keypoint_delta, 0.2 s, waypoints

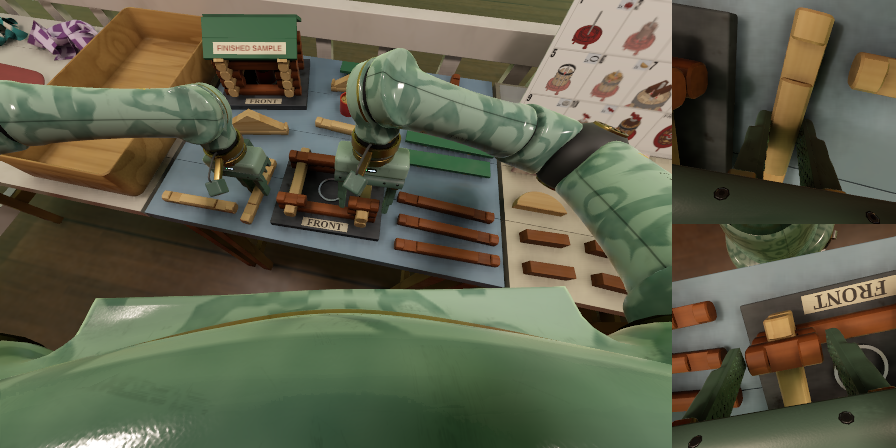R 54 404 213, -2 98 -20, -99 1 16, 72. L -179 468 285, 13 99 -3, -96 14 24, 24. Base. Camera 1325, 0 92 39, 100 0 0

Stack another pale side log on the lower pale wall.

R501496500499499500499499501 L501496500523498495477504506 B500500500
